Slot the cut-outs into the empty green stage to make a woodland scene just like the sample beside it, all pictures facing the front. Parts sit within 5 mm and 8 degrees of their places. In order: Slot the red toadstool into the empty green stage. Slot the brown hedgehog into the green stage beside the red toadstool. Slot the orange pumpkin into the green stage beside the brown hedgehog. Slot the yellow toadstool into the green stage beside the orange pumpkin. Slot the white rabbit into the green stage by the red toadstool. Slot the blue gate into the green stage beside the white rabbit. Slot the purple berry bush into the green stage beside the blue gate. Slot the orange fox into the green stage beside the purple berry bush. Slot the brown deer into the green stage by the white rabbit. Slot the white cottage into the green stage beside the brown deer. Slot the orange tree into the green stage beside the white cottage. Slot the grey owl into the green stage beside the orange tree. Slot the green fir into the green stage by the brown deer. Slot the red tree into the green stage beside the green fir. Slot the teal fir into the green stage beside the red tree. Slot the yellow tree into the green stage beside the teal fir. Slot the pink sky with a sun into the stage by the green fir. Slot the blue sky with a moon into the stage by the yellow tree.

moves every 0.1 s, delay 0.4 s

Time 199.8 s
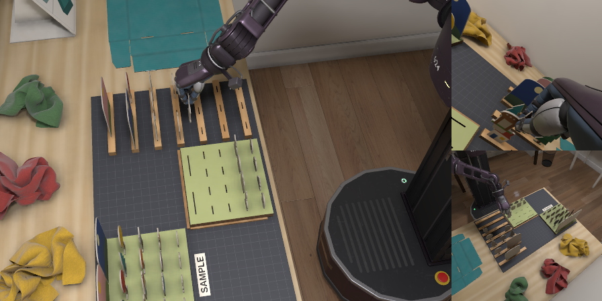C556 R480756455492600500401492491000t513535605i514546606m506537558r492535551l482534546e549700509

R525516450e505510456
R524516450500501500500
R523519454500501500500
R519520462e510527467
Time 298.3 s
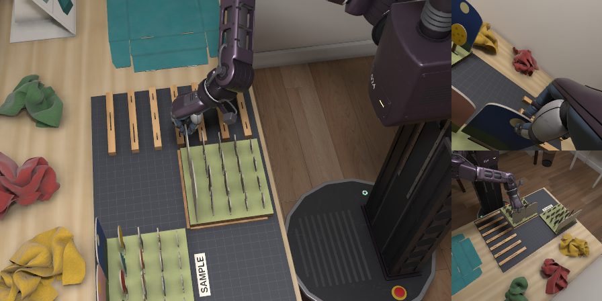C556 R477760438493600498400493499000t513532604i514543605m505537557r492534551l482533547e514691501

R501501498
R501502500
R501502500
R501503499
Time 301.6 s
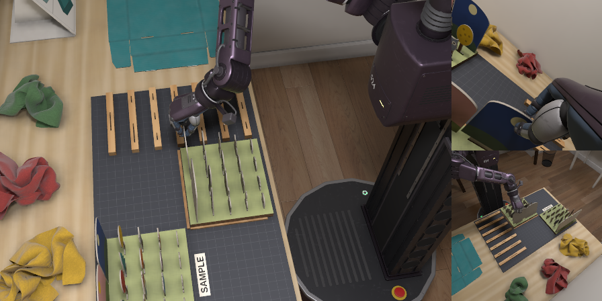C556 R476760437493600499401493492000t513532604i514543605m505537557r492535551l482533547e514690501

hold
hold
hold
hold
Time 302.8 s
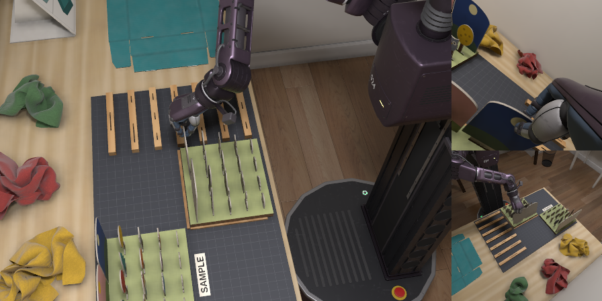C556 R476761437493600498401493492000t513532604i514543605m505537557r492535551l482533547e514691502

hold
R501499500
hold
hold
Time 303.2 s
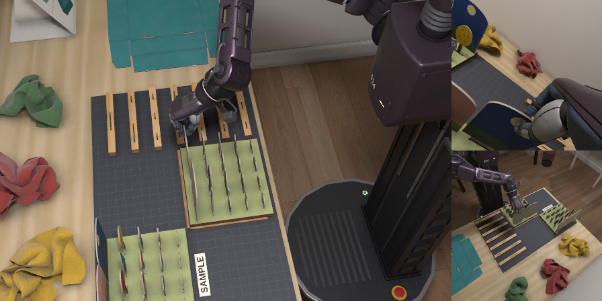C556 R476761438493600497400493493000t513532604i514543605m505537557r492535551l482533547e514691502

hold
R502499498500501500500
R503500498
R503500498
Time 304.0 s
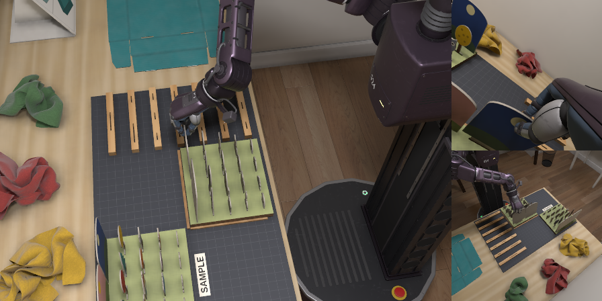C556 R476761438494600497400493494000t513532604i514543605m505537557r492535551l482533547e514691502

hold
hold
hold
hold
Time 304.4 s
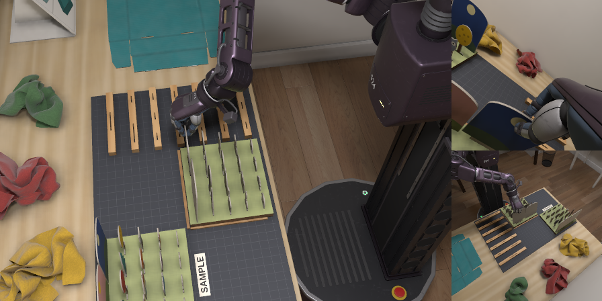C556 R477761438494600497400493494000t513532604i514543605m505537557r492535551l482533547e514691502

hold
hold
R500499499
hold
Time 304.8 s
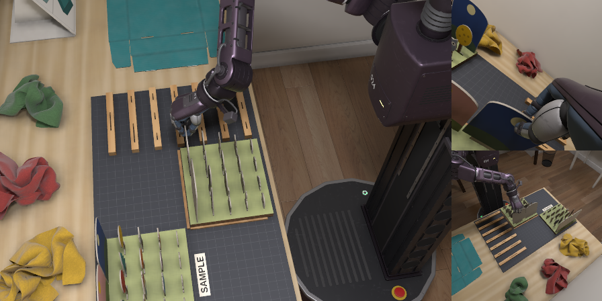C556 R477761438494600497400493494000t513532604i514543605m505537557r492535551l482533547e514691502

hold
R501500499
hold
hold
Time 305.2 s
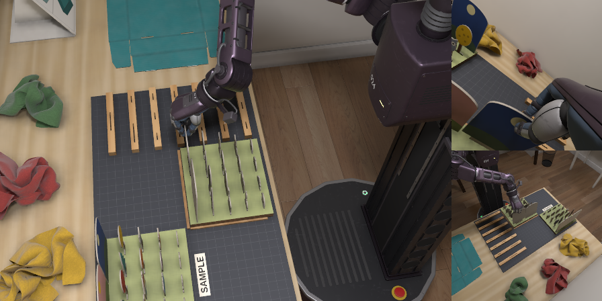C556 R476761438494600497400493494000t513532604i514543605m505537557r492535551l482533547e514691502

hold
hold
hold
hold
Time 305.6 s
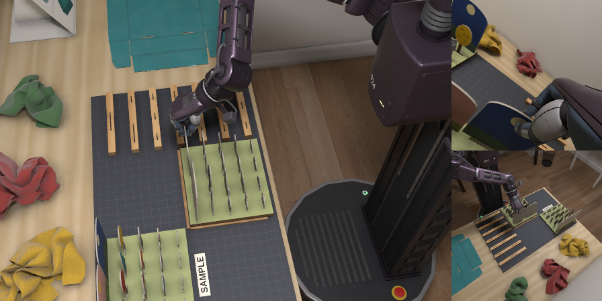C556 R476761438494600497400493494000t513532604i514543605m505537557r492535551l482533547e514691502

hold
hold
hold
hold
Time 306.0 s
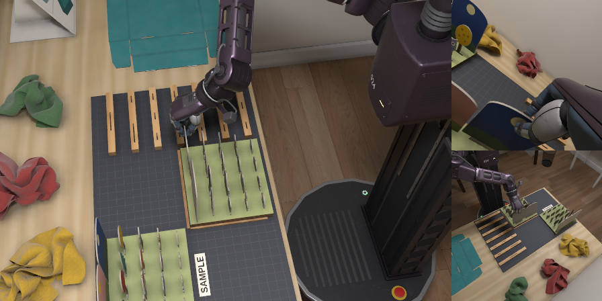C556 R476761438494600497400493494000t513532604i514543605m505537557r492535551l482533547e514691502

R501500499
R501501499
hold
R501501499
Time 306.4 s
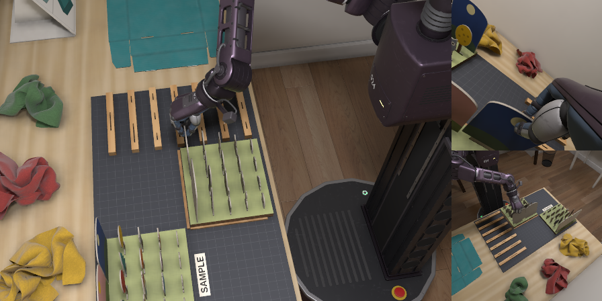C556 R476761438494600497400493494000t513532604i514543605m505537557r492535551l482533547e514691502

R501501499
R501501499
R501501499
R501501499
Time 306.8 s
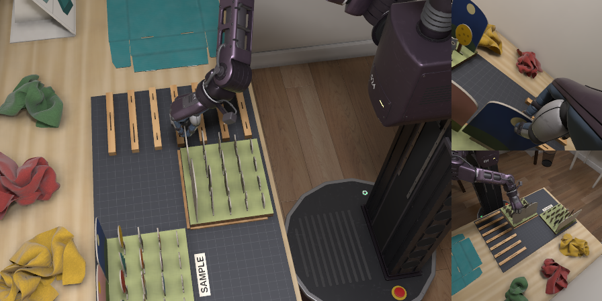C556 R476761438494600497400493494000t513532604i514543605m505537557r492535551l482533547e514692502

R501502499
hold
hold
hold
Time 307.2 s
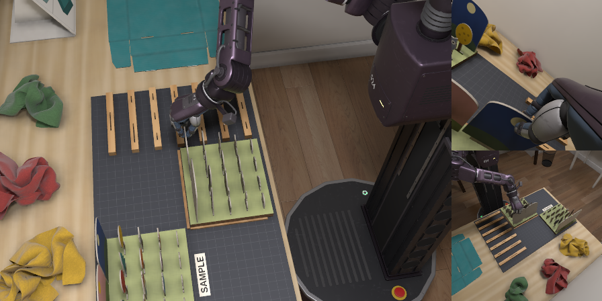C556 R476762438494600497400493494000t513532604i514543605m505537557r492535551l482533547e514692502

R502502499
R502505499
R501507499
R501506499
R501504499
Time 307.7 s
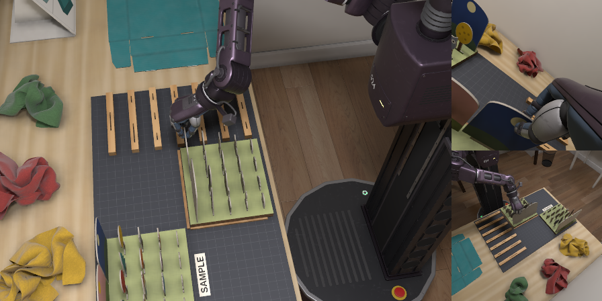C556 R476763438494600497400493494000t513532604i514543605m505537557r492535551l482533547e514692502

hold
hold
R501500500
Rt500504499i501496499
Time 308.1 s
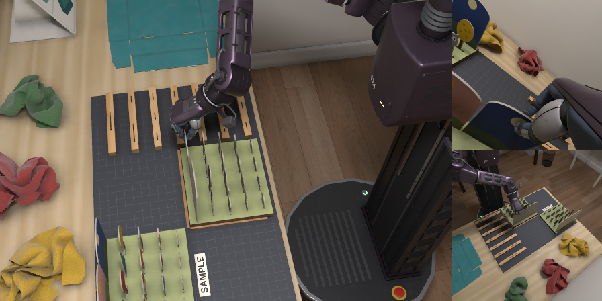C556 R476765438494600497400493494000t513532604i514543605m505537557r492535551l482533547e514694502

Rt500501500i500499500
Rt500499500i500501500
Rt500496500i499503500
Rt500495500i499505500
Rt500493499i499512499m500500502r500500502l500500501
Rt500495500m500500504
Rt500499500i499507499m500500504l500500502
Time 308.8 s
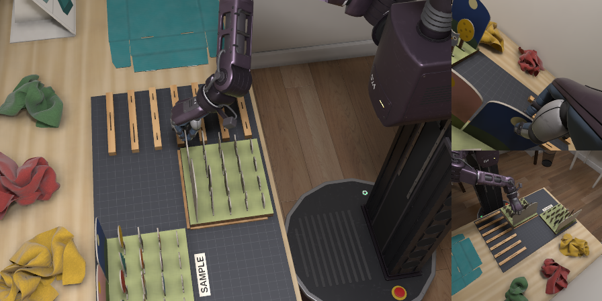C556 R476765438494600497400493494000t513531605i514544606m505537557r492535551l482533547e514694502

Rm500500502r499500502
Rm500500502
Ri500499500l500500501
R501499499l500500501
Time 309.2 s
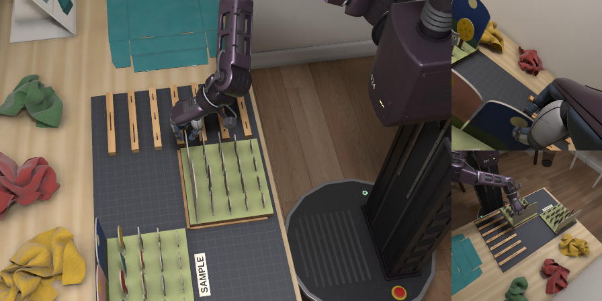C556 R476765438494600497400493494006t513525604i513550605m505537559r492535552l482533547e514694502

R501497499r500499501e501495499
R501488499e502491499
R502478499t500494500i500506500e504484502
R503467499t500482500i500518500e507478506
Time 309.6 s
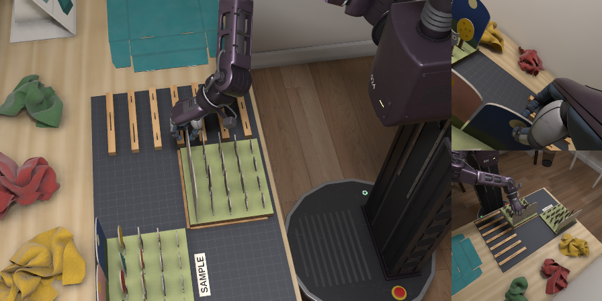C556 R476765438494600497400493494007t513526604i513553605m505537562r491535554l482533549e514694502

R504460501500499500500t500474500i500526500
R509459503501498500500t500479500
R515461505501498500500
R523465508501498500500
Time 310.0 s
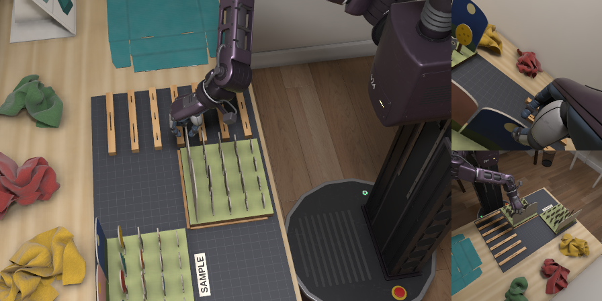C556 R476760438493600497400493494010t513523605i513555605m505537562r491534555l482533549e514691502

R529469511501498500500e516477518
R535473514501498500500e520472518
R540478516501498500500e523470517
R541483517501498500500e522476518
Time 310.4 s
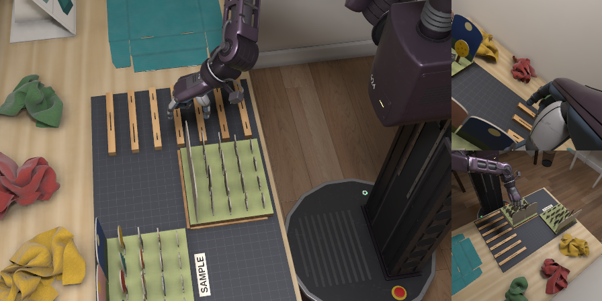C556 R480745440493600497401493492045t513500605i513579605m505537562r491534555l482533549e518682506

R540487517501498500500e522478517
R534491514501498500500e520480512
R526495510501498500500e516484508
R515498505
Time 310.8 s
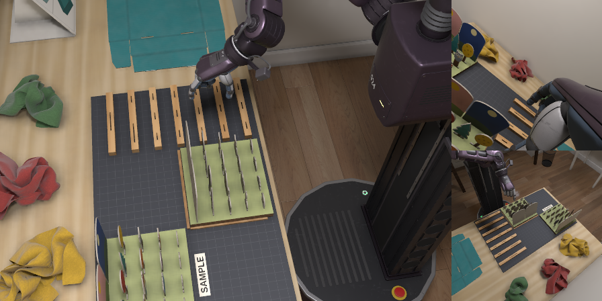C556 R493735445493600498401493489047t513499605i513579605m505537562r491534555l482533549e525672513

R506499501
hold
hold
hold
